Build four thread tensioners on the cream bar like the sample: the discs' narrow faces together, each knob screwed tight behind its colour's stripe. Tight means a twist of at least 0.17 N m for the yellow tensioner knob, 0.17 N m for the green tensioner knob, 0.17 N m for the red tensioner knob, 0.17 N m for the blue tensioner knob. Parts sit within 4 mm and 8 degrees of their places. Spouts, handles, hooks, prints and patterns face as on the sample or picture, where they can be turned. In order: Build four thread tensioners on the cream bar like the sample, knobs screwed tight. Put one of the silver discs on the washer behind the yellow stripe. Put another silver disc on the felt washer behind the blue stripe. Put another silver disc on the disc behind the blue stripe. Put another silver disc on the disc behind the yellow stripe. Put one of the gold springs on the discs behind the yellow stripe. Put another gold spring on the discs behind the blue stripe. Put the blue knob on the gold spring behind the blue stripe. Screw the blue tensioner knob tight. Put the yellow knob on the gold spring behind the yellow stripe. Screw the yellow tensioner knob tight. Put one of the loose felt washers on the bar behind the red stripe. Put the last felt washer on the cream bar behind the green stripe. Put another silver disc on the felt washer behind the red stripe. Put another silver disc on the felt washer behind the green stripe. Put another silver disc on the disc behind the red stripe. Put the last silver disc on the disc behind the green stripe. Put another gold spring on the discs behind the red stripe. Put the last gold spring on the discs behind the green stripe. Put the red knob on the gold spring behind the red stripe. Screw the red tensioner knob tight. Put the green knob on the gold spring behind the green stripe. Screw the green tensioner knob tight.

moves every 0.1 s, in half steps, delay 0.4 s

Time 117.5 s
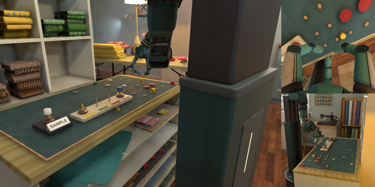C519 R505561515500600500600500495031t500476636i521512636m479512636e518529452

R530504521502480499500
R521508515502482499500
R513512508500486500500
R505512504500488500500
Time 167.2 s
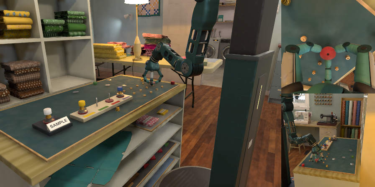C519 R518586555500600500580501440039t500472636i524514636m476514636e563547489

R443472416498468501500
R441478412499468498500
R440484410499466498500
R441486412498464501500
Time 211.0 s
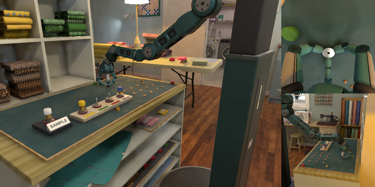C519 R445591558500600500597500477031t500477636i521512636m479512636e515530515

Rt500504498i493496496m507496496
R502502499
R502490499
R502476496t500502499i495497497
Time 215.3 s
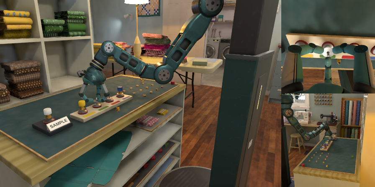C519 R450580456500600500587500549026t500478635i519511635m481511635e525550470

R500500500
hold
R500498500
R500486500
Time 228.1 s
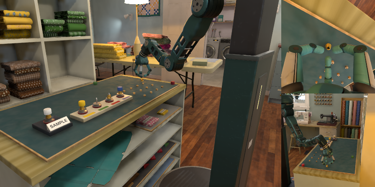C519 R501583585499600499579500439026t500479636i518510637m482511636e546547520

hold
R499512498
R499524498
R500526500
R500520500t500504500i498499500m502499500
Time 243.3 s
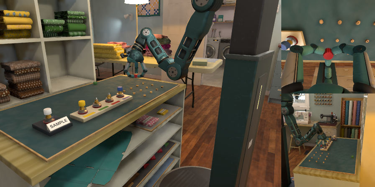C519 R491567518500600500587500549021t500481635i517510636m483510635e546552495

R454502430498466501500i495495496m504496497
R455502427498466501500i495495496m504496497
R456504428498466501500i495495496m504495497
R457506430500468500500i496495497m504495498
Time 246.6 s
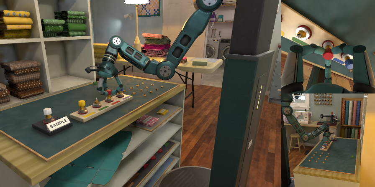C519 R461576473500600500552500585021t500481635i517510635m484510635e529548480

R500502500500514500500t500499500i501500500m499500500
R500502500500514500500t500498500
R500502500500510500500t500498500i501501500m498501500
R500492500500506500500t500497500i502501500m498501500
R500480500i502501500m497501500
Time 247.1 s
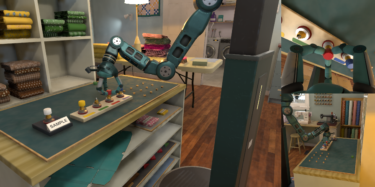C519 R461576473500600500555500583022t500481635i517510635m483510636e530548480

R500472500i502501500
R501470502t500499500
R507482510t500498501i501501501
R512498518m499500501
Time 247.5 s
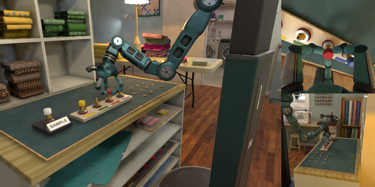C519 R461575473500600500561500579027t500478635i519511635m481511636e531548480

R510510515
R506514506
R501512502
hold
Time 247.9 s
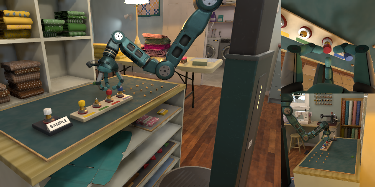C519 R462570473499600500561500579030t500477635i520512636m480512636e529547481

Rt500499502
hold
R501506504t500499503
R493506519
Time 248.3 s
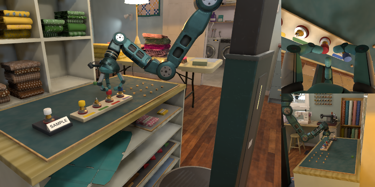C519 R463572475499600500561501579031t500476635i521512636m479512637e530548481

R491508534t500499503
R512508533
R536508519
R538508489t500499503
R524508463
R491508461t500498503
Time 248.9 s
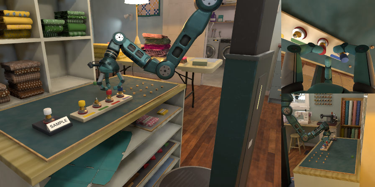C519 R462572478499600499561501579031t500476635i521512636m479512637e529548483

R464508473t500496503
R459508507t500495504
R473508536t500494504
R506508542t500494504
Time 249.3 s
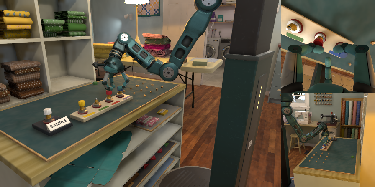C519 R468572477498600499561501579030t500478636i521512636m479512637e534550482

R535508528
R541510497
R530510469t500498503
R500510460t500498503
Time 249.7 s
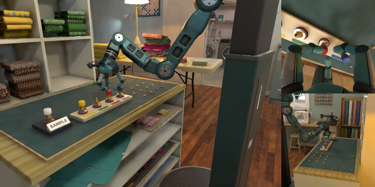C519 R462572477499600499561501579031t500477636i521512636m479512637e529547482

R472510468
R460508497t500496504
R466508529
R496508541t500495504
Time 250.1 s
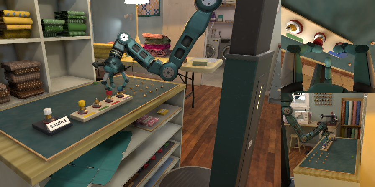C519 R468572478498600499561502579032t500475637i521512636m479512637e534550482

R527508535
R540510507
R538510478t500499503
R510510460502500496500t500500502
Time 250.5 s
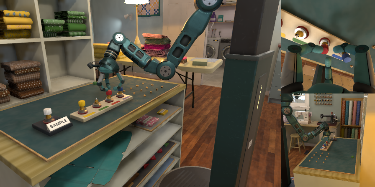C519 R462572477499600499561501579031t500476636i521512636m479512637e529548482

R478510462
R460510490
R461508521
R487508539
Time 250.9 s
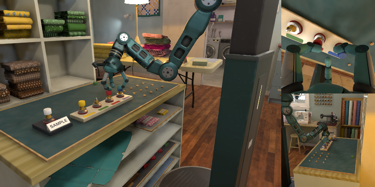C519 R467572479498600499561502579033t500473637i521512636m479512637e534550482

R519508540
R540508514t500497503
R543510486
R518510465
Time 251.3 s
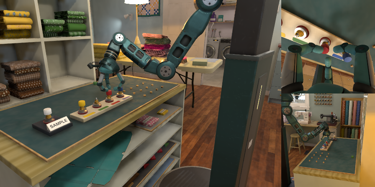C519 R462572476499600500561501579031t500477636i521512636m479512637e529548482

R487510458t500499502
R464508481
R457508511
R480508535t500496503
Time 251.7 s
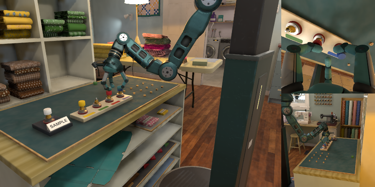C519 R467572479499600500561501579033t500474637i521512636m479512637e534550483

R509506544t500495504
R535508525
R544508495
R526510466t500499502
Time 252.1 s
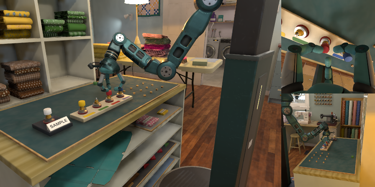C519 R463572475499600500561501579031t500477636i521512636m479512637e530548481

R498510456
R469508475t500498502
R456508502
R472508530
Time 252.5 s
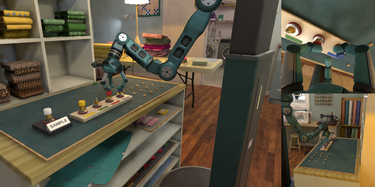C519 R467572480499600499561501579033t500474637i521512636m479512637e533550483

R499506543
R528506529t500497503
R544508505
R531508475
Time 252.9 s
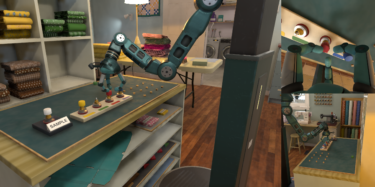C519 R463573475500600500561500579031t500477636i521512636m479512637e530548481

R508508457t500499502
R477508468t500499502
R457508489
R466506522t500496503
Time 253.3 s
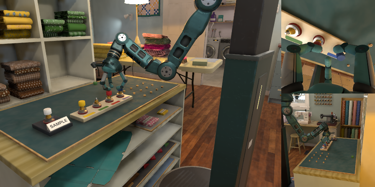C519 R466572480499600500561501579033t500474637i521512636m479512637e533549483

R487506542
R515506531
R534508509
R531508499
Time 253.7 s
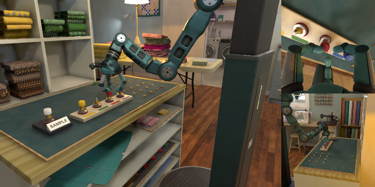C519 R464573475500600500561500579031t500477636i521512636m479512637e531548481

hold
Rt500500502
hold
hold
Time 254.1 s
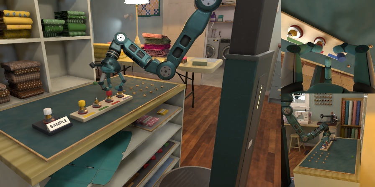C519 R465572480499600500561501579033t500474637i521512636m479512637e532549483

R503498501
R502490499501498497500
R490490485502484499500t500500501
R480496473500470500500t500501498
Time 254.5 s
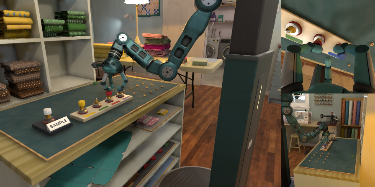C519 R466572480499600500561501579032t500475637i521512636m479512637e533549483

R475500469500464500500
R477500472500464500500t500501498
R485506484500466500500
R495514496500468500500
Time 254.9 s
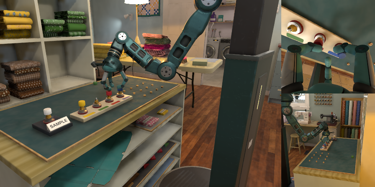C519 R466571478500600500557500582033t500474639i521512636m479512637e531548483

R500520500498478501500
R502526499500488500500t500503500i498499500m503498500
R502522499500494500500t500505500i496498500m505497500
R500512500t500505500
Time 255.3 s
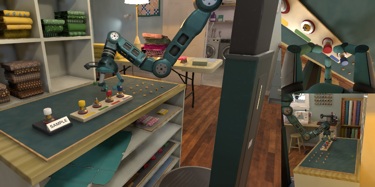C519 R461572473500600500533500594032t500475637i521512636m479512637e525545482

R500506500500506500500t500504500i496498500m505497500
R500502500500518500500t500499500i496498500m500500499
R500500500500548500500t500499500i499500500m501499499
R500502500500576500500t500504497i493496495m508495495
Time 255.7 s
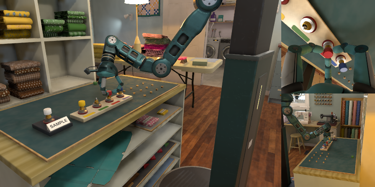C519 R461576473500600500522500598027t500478637i519511636m481511637e525545482

R500502500500590500500t500510494i487493490m515491490
R500500500500592500500t500513492i483490487m518489486
R499498498501586502500i485491488
R499498498501576502500t500508495i489494493m512493492
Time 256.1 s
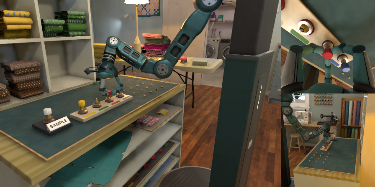C519 R461577473500600500539500592024t500479637i517510637m482510637e527547481

R499498498501552502500t500502499i496498498m505497498
R497498499501526502500t500499500i501500500m499500500
R497498499501504502500t500498500i501501500
R499498498500486500500t500498500i502501500m498501500
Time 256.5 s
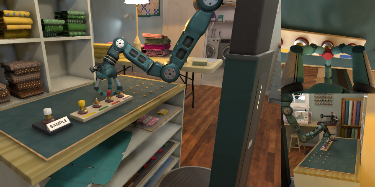C519 R461577473501600500587499549020t500481636i515509636m484509636e535551478

R499500498500456500500t500497499i502501499m498501499
R498500501500428500500
R500500500500414500500t500499500
R500500500500412500500i501501500
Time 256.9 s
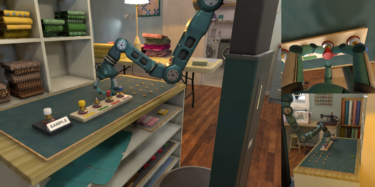C519 R461577473500600500596500527023t500480636i517510636m482510637e536551476

R500500500499412498500
R498500501499418498500t500503501i499499501m502499501
R498500501500444500500t500505501i497498501m504498501
R500498500500474500500
